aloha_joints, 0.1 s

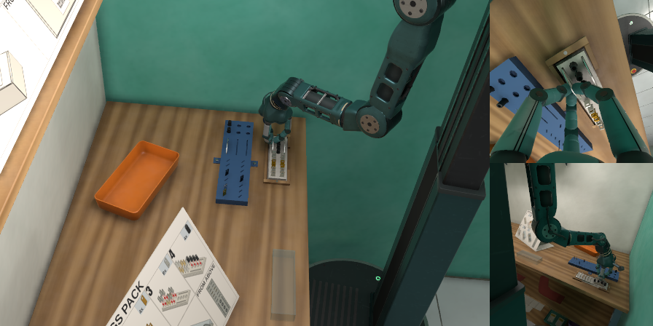R joints 29 -2 85 -20 -47 -148, 370 -192 40, 0 0 -100, -61 79 0, 0, tips 0 -7 152, 9 5 152, -6 4 152. Torso joints 845. Base. Camera 266 1198 1292, 9 -71 -70, -98 -19 6
[0.503, -0.028, 1.476, -0.356, -0.822, -2.575, 0.00, 0.000, -0.007, 0.152, 0.009, 0.005, 0.152, -0.006, 0.004, 0.152, 0.845, 0.000, 0.000, 0.000]

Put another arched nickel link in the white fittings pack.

[0.508, -0.027, 1.464, -0.356, -0.809, -2.576, 0.00, 0.000, 0.001, 0.148, -0.003, -0.002, 0.146, 0.004, -0.002, 0.145, 0.845, 0.000, 0.000, 0.000]
